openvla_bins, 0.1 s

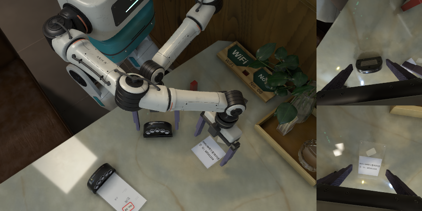R 182 146 1247, -15 59 79, 59 69 -41, 128. L -3 73 1290, 6 68 73, 100 -3 -6, 128. Base. Camera 1216, -6 -47 -88

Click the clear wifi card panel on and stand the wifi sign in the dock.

127 131 132 128 128 128 255 128 132 132 128 128 128 255 128 128 128
